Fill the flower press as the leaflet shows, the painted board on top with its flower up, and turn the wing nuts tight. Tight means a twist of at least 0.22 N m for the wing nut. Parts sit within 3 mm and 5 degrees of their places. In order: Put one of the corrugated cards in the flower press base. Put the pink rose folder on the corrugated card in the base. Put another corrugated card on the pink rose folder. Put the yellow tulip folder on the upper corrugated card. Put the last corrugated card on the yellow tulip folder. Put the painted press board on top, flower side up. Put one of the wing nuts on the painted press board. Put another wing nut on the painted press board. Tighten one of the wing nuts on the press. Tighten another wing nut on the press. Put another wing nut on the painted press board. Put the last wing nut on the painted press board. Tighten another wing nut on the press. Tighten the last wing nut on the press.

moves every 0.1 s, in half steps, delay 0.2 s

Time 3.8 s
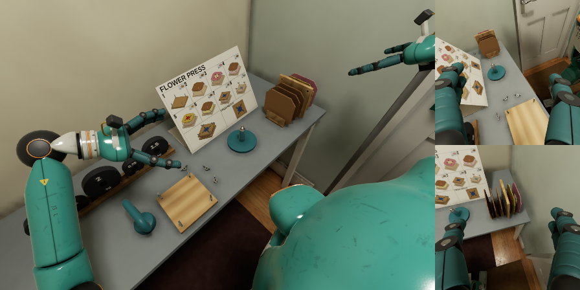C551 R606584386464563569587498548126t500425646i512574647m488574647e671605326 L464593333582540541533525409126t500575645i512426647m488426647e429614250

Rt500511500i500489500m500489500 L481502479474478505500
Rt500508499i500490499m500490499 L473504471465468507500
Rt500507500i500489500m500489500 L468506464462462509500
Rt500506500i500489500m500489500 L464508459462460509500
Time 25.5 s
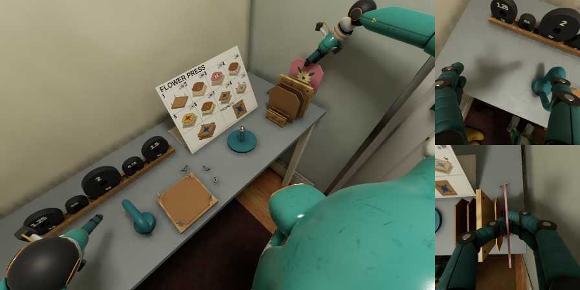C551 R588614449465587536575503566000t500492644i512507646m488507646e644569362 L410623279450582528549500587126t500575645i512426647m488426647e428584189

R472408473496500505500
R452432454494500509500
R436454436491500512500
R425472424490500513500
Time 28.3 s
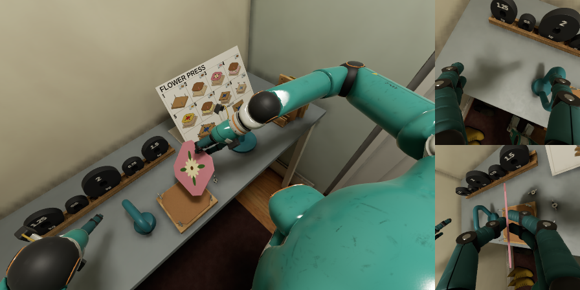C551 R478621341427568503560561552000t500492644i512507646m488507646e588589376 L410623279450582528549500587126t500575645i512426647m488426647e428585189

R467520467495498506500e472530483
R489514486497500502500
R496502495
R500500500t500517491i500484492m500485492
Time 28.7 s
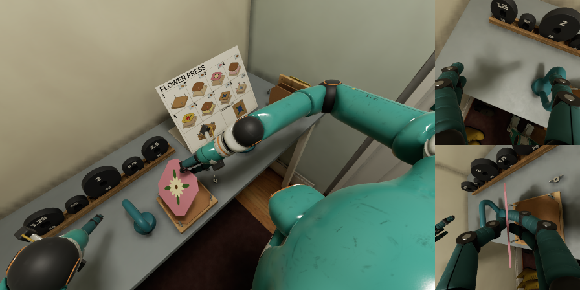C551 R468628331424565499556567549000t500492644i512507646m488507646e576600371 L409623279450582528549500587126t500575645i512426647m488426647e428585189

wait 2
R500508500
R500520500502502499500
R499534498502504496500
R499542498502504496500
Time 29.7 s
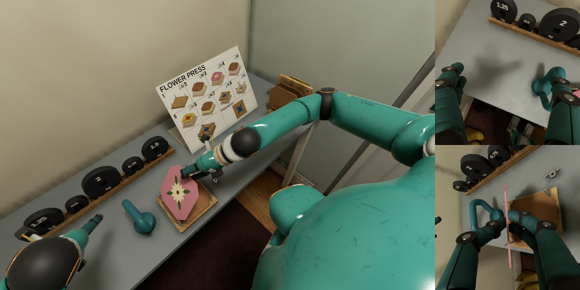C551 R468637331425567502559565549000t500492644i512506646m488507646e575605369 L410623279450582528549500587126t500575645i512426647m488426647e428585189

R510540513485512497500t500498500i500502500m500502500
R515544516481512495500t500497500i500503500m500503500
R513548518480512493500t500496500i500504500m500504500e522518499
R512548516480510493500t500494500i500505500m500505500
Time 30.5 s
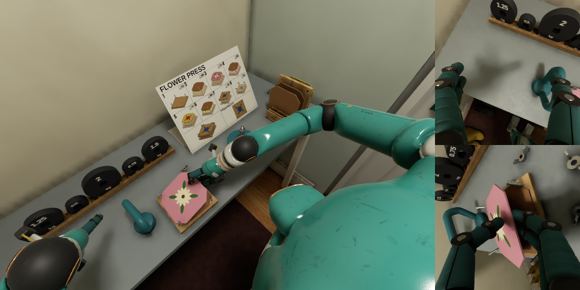C551 R471655335431572497569568526011t500485645i512513646m488513646e581615366 L410623279450582528549500587126t500575645i512426647m488426647e428585189

R519514518493502498500
R522498519
R522478519
R519466518
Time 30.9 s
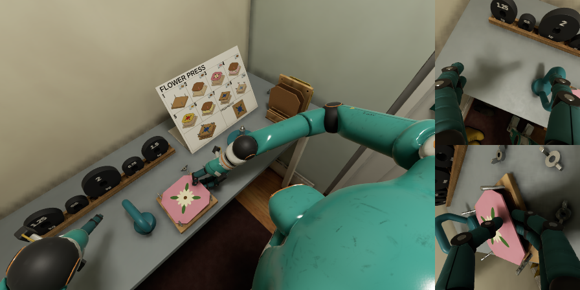C551 R474661338433574492572567518012t500484646i512514647m488514646e585616366 L410623279450582528549500587126t500575645i512426647m488426647e428585189

R512468513
R508476507
R505488504
R501496502
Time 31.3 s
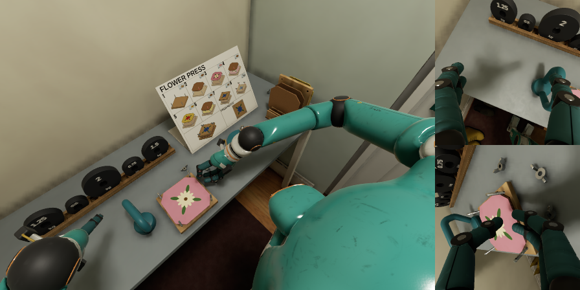C551 R478655342433574492572567518013t500484646i512515647m488514646e589612369 L410623279450582528549500587126t500575645i512426647m488426647e428585189

hold
hold
R510490510506500498500
R525480523511500494500e515468516
R546464543517498489500
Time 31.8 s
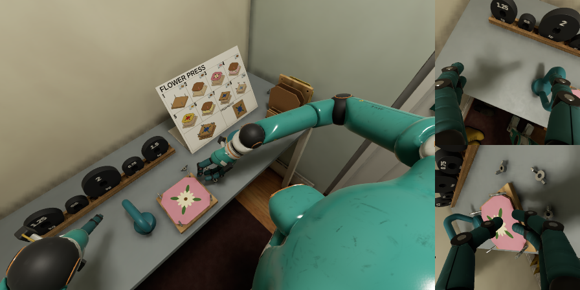C551 R479654342433574492572567518013t500484646i512515647m488514646e589611369 L410623279450582528549500587126t500575645i512426647m488426647e428585189

R565454559526498485500
R575448569529498483500
R581450574527498482500
R581452574524496482500
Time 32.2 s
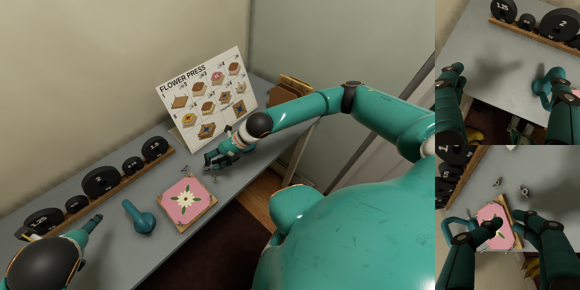C551 R488647351438579502576559527013t500484646i512515647m488514646e595602374 L410623279450582528549500587126t500575645i512426647m488426647e428585189

R581456574524496482500
R581460577523498480500e563432500
R584462577521498481500e562436493
R584464577521496481500e563444487
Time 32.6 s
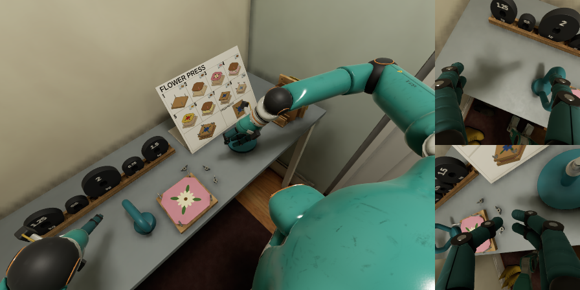C551 R506637367449584516582543539013t500484646i512515647m488514646e609587376 L410623279450582528549500587126t500575645i512426647m488426647e428585189

R585468579520496480500e559452485
R583470580521498479500e557456482
R584476577521498479500
R585476579521498479500
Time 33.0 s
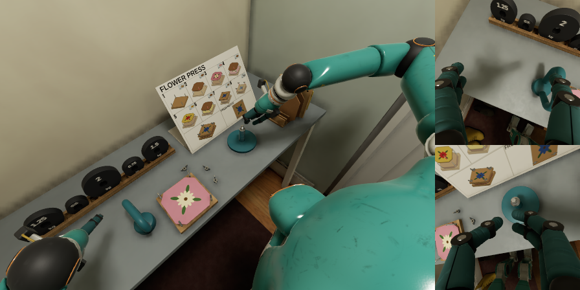C551 R525629384460587529586524546013t500484646i512515647m488514646e622574374 L410623279450582528549500587126t500575645i512426647m488426647e428585189

R588484579520498477500
R585490579520496477500
R582496578521496474500
R580504575519498473500
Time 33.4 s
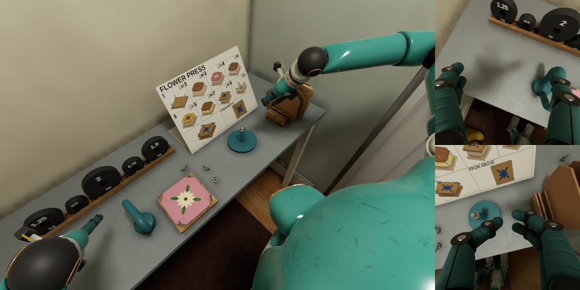C551 R544624401473587542587503550013t500484646i512515647m488514646e633568369 L410623279450582528549500587126t500575645i512426647m488426647e428585189

R574510567519498473500
R557512552516498478500
R537510535511498484500
R518506517
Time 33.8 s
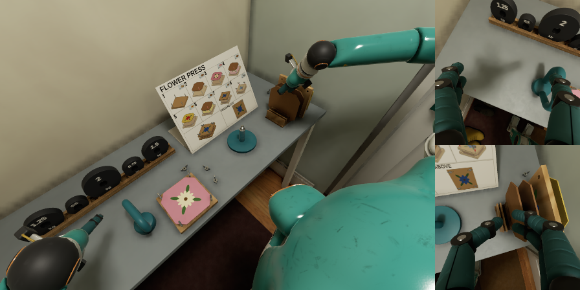C551 R561625418489584554584479551013t500484646i512515647m488514646e639566365 L410623279450582528549500587126t500575645i512426647m488426647e428585189

R505502504503500498500
hold
hold
R497510502
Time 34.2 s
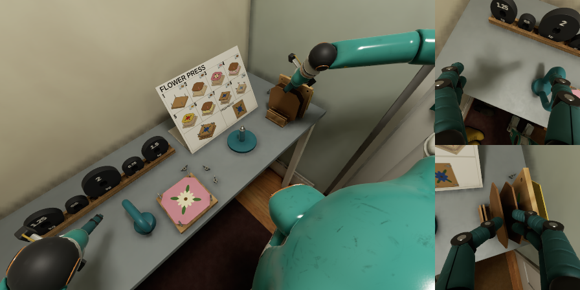C551 R567626422494581558581470550013t500484646i512515647m488514646e640566365 L410623279450582528549500587126t500575645i512426647m488426647e428585189

R495520506
R490528510e487508510
R488532511
R490530510
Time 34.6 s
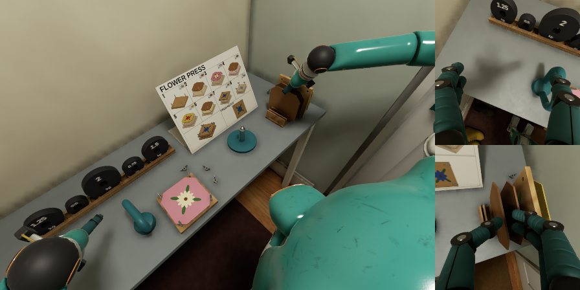C551 R566628423494581558581470550013t500484646i512515647m488514646e639567366 L410623279450582528549500587126t500575645i512426647m488426647e428585189

R493524510
R493520508
R495514506t500505500i500496500m500497501
Ri500495500m500496501 L500500500
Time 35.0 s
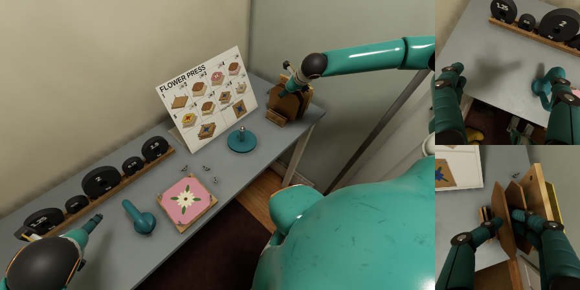C551 R564634425494581558581470550013t500484646i512515647m488514646e636570368 L410623279450582528549500587126t500575645i512426647m488426647e428585189

Rt500505500i500495500m500496500
R500500500t500505500i500495500m500494500
Rt500505500i500495500m500494500
Rt500501500i500497500
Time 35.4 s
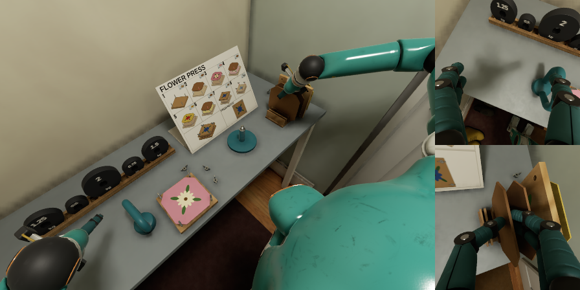C551 R563636426494581558581470550005t500489646i512511647m488511647e635571368 L410623279450582528549500587126t500575645i512426647m488426647e428585189

Rt500505497i500496498m500496498
Rt500513493i500490495m500491495
Rt500521489i500485493m500486492
Rt500521488i500484492m500485492
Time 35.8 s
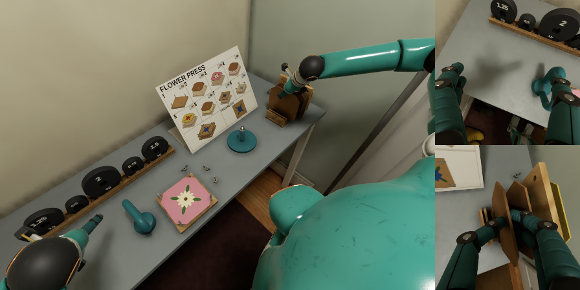C551 R563636426494581558581470550001t500490646i512509647m488508648e635571368 L410623279450582528549500587126t500575645i512426647m488426647e428585189

Rt500520489m500485492
Rm500484492
Ri500484492
hold
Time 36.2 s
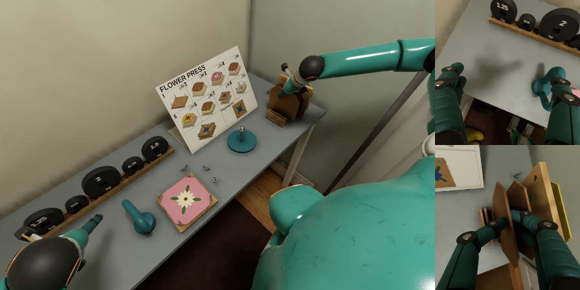C551 R563636426494581558581470550000t500492645i512508646m488508646e635571368 L410623279450582528549500587126t500575645i512426647m488426647e428585189

hold
R501490502495496506500
R504478502485490514500
R507458502477482523500
R504442502473478528500
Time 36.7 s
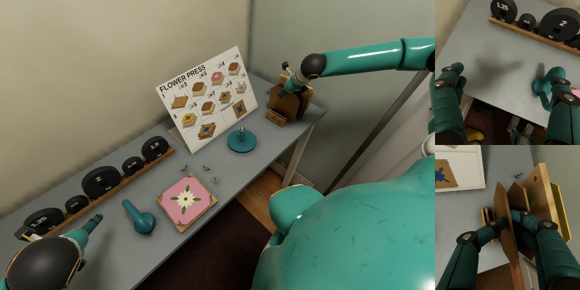C551 R563635426490583555581474553000t500492645i512508646m488508646e636571368 L410623279450582528549500587126t500575645i512426647m488426647e428585189

R495430496479482526500
R483430485486488521500
R465440467488494517500
R447450447488498514500
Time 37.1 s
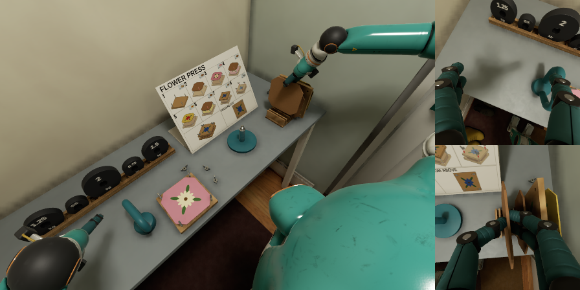C551 R563622425468586539576498565000t500492645i512507646m488507646e643564363 L410623279450582528549500587126t500575645i512426647m488426647e428585189

R432462431488500514500
R425470424489502516500
R422478421489500516500e475496514
R419482421490500513500e469498519
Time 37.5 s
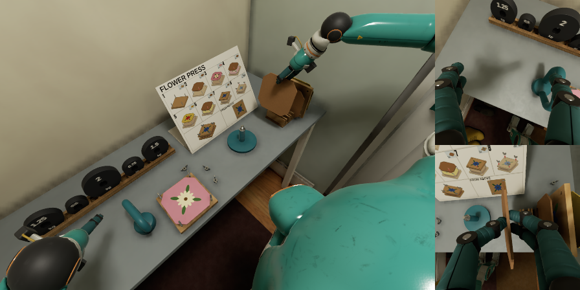C551 R550612413458585531574512566000t500492645i512507646m488507646e643562362 L410623279450582528549500587126t500575645i512426647m488426647e428585189

R419486421490500513500e464504522
R418494419488500514500e458510524
R421496419490500513500
R420498418490500513500
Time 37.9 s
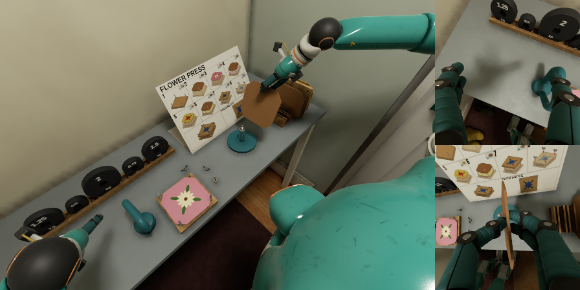C551 R533608396450583525573525564000t500492645i512507646m488507646e636562366 L410623279450582528549500587126t500575645i512426647m488426647e428585189

R421506419490500513500
R418506419490500513500
R418508419490500513500
R419512421490500513500e423522521
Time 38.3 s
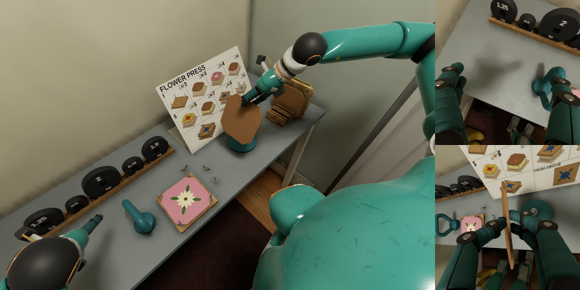C551 R515609378442579519570536562000t500492645i512507646m488507646e625565372 L410623279450582528549500587126t500575645i512426647m488426647e428585189

R421516419488498511500
R423520423488498511500
R423524423490500513500
R423530423488500511500
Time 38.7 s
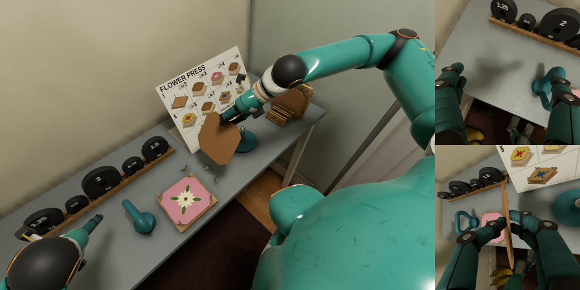C551 R497611360436575512566547559000t500492645i512507646m488507646e608571377 L410623279450582528549500587126t500575645i512426647m488426647e428585189

R425536424487500512500
R426542426487498512500e422556487
R430546428487498512500e427558480
R438544434487500512500e439562476
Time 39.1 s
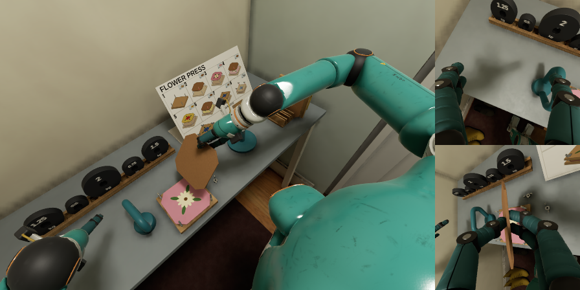C551 R480618344429570506561557554000t500492645i512507646m488507646e589581377 L410623279450582528549500587126t500575645i512426647m488426647e428585189

R454536452490500510500e459552479
R473526471495500506500e476534485
R488512487
R496504495498498501500
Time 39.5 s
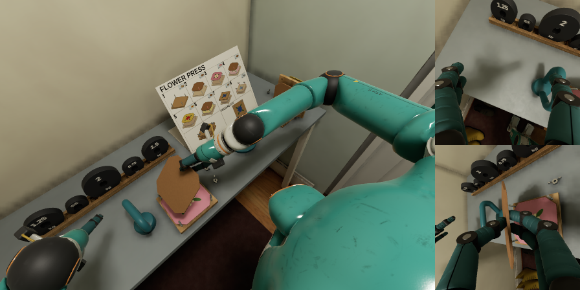C551 R468627331424565500557566550000t500492645i512507646m488507646e576593373 L410623279450582528549500587126t500575645i512426647m488426647e428585189

hold
R501500502
R501502502500502500500
R500508500502502499500
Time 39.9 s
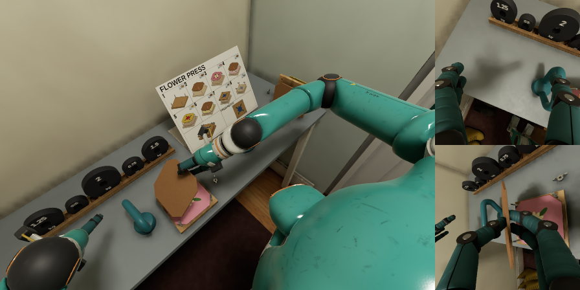C551 R467628330424565499556567549000t500492645i512507646m488507646e574595372 L410623279450582528549500587126t500575645i512426647m488426647e428585189

R499518498504504495500
R499532498504506489500
R499542498505506486500
R498542497504506489500
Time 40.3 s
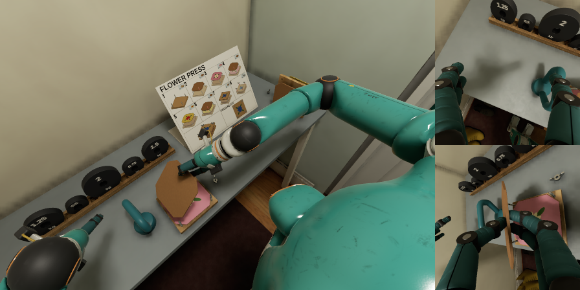C551 R467631330425566502559565549000t500492645i512507646m488507646e573596371 L410623279450582528549500587126t500575645i512426647m488426647e428585189

R496536498502504493500t500515493i500489495m500488495
R498534501496506495500t500505498i500496499m500496499
R503534508492508499500t500499500i500501500m500501500
R510538513486510501500t500498500i500502500m500502500
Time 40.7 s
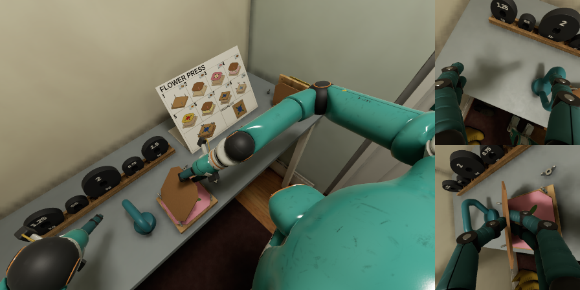C551 R467639330430572506565559548000t500492645i512507646m488507646e569599369 L410623279450582528549500587126t500575645i512426647m488426647e428585189

R512542516480510500500t500497499i500503499m500503499
R513548518479510499500t500496500i500504500m500504500
R512548516479508499500t500495500i500505500m500505500e527524499
R510548513478508497500
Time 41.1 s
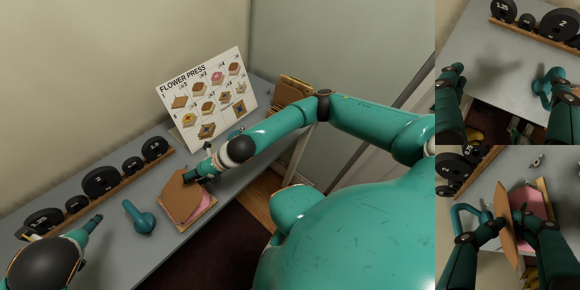C551 R469648333431572502568564535004t500489645i512510646m488510646e573605368 L410623279450582528549500587126t500575645i512426647m488426647e428585189

R510548513479506496500
R511538514483504498500
R514528515489502498500
R518510517
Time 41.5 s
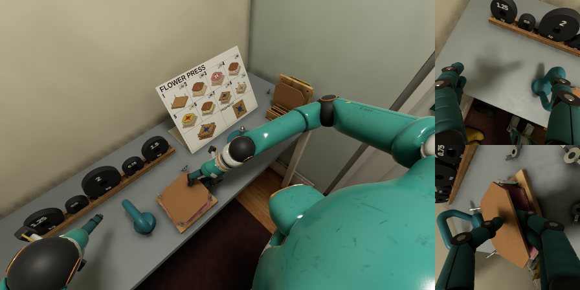C551 R471658336433574494571567521013t500484645i512515646m488514646e579611368 L410623279450582528549500587126t500575645i512426647m488426647e428585189

R522496519
R522480519
R519468515
R512468513
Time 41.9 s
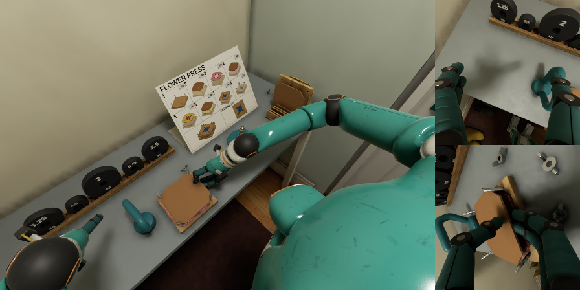C551 R475660339433574492572567519013t500484645i512515646m488514646e584611369 L410623279450582528549500587126t500575645i512426647m488426647e428585189

R508476507
R504488502
R501496502
hold
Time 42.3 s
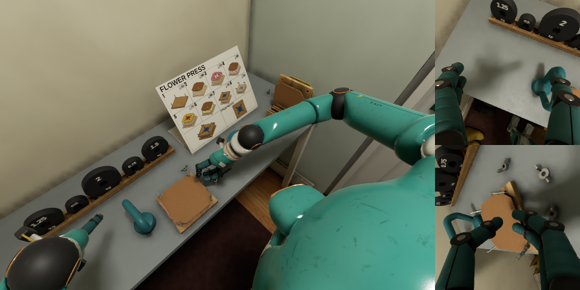C551 R478654341433574492571567519013t500484645i512515646m488515646e587607371 L410623279450582528549500587126t500575645i512426647m488426647e428585189

hold
R510492510
R524484522504498499500e522472513
R543470540510494497500
R561460554513492498500
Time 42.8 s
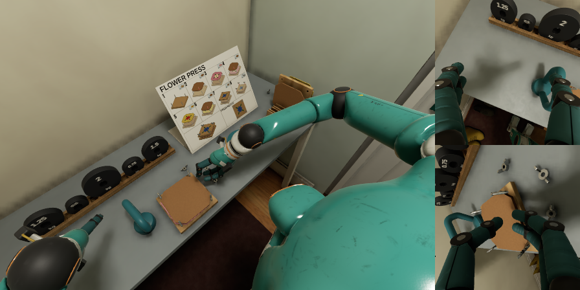C551 R478653342433574492572567519013t500484645i512515646m488515646e588606371 L410623279450582528549500587126t500575645i512426647m488426647e428585189

R571454564513492498500
R576452570514492495500
R576454570514494495500
R578454569512494496500e580434497
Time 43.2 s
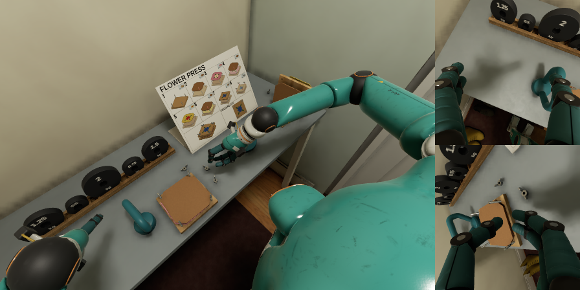C551 R491645353434575496571564528013t500484645i512515646m488515646e601595375 L410623279450582528549500587126t500575645i512426647m488426647e428585189

R578456569512492496500e580434489
R577458572512492496500
R579460573512494496500
R581464574512494496500
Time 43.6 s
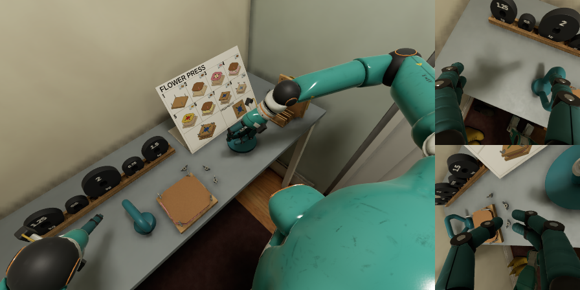C551 R508635368437578500572559538013t500484645i512515646m488515646e619581375 L410623279450582528549500587126t500575645i512426647m488426647e428585189

R583462575512492496500
R583464575511492494500
R583468575511492494500
R583472575512492496500
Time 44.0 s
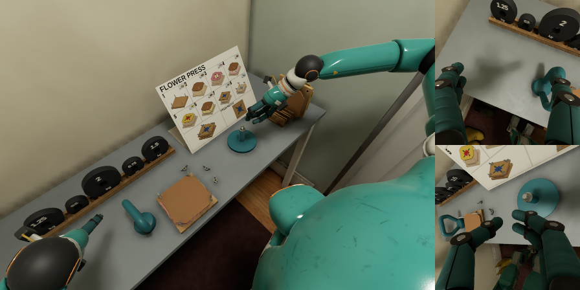C551 R525626384439579504571553546013t500484645i512515646m488515646e634571369 L410623279450582528549500587126t500575645i512426647m488426647e428585189

R581476574512492496500
R581476574512494496500
R583482575511494494500
R584486577512492493500
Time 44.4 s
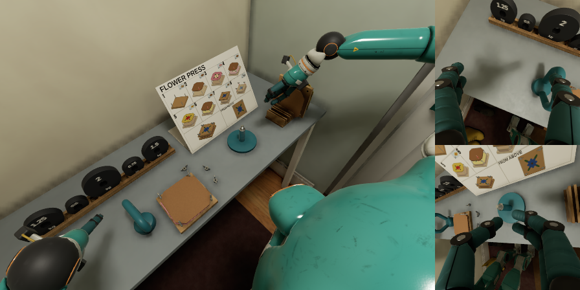C551 R543620401441580507570547554013t500484645i512515646m488515646e644566362 L410623279450582528549500587126t500575645i512426647m488426647e428585189

R583494575514492495500e512488489
R587500577514492495500
R585508576512490493500
R580516572514490492500
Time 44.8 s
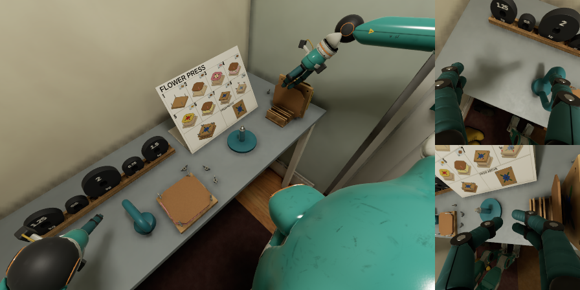C551 R562617417443582512568539562013t500484645i512515646m488515646e648563358 L410623279450582528549500587126t500575645i512426647m488426647e428585189

R575528569514492492500
R567534562512492493500
R550530545509494496500
R532522529508496497500
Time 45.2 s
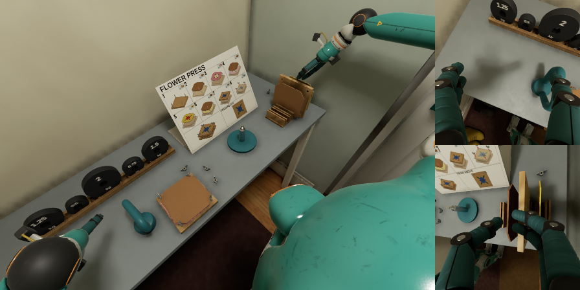C551 R579620433447583516566529570013t500484645i512515646m488515646e648566359 L410623279450582528549500587126t500575645i512426647m488426647e428585189

R514512515
R504504505
hold
hold
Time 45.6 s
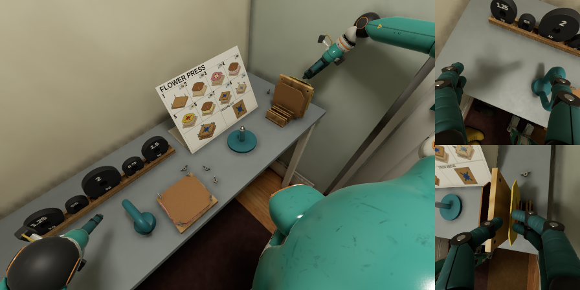C551 R587625440448583518564524573013t500484645i512515646m488515646e647569361 L410623279450582528549500587126t500575645i512426647m488426647e428585189

R497508502
R492516506
R487524510502500499500
R484528512
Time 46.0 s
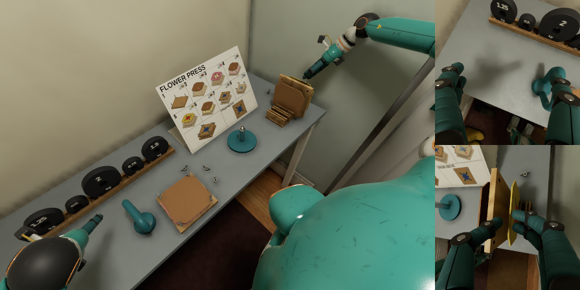C551 R587625440448583519564523573013t500484645i512515646m488515646e646569361 L410623279450582528549500587126t500575645i512426647m488426647e428585189

R486528511
R490526510
R493520508
R494514505t500504500i500497500m500497500
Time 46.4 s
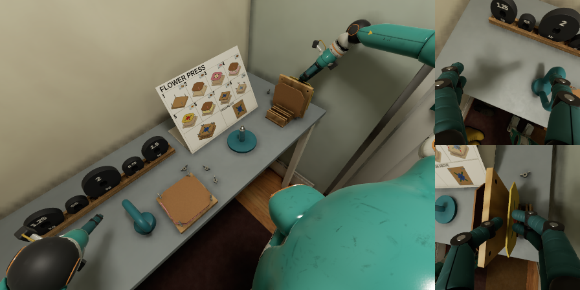C551 R584631443448584519564523574013t500484645i512515646m488515646e643573363 L410623279450582528549500587126t500575645i512426647m488426647e428585189

R497506502t500505500i500496500m500496500
Rm500496500
R500500500t500505500i500496500m500496500
Rt500505500i500496500m500496500
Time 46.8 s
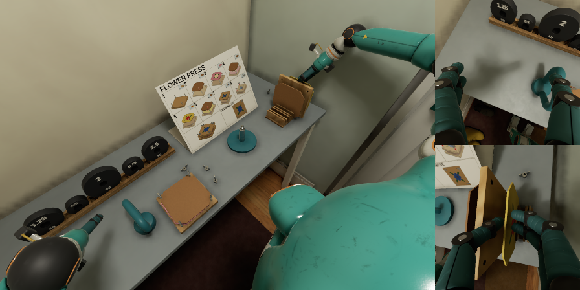C551 R583634444448584519564523574009t500487645i512513646m488513646e642575365 L410623279450582528549500587126t500575645i512426647m488426647e428585189

Rt500505500i500496500m500496500
Rt500499500i500499500m500498500
Rt500507497i500495498m500495498
Rt500515492i500489495m500489495
